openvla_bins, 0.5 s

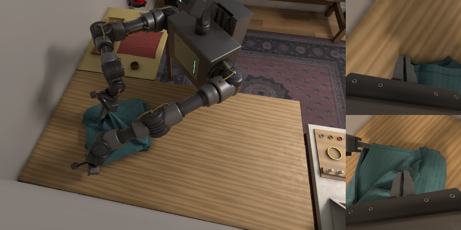R -367 0 1013, -49 70 51, -64 -69 34, 5. L -419 268 999, -45 44 78, -18 -90 40, 4. Base. Camera 1016, -3 -46 -89

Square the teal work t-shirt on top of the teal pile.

128 128 128 128 128 128 0 128 126 121 128 129 127 14 128 128 128
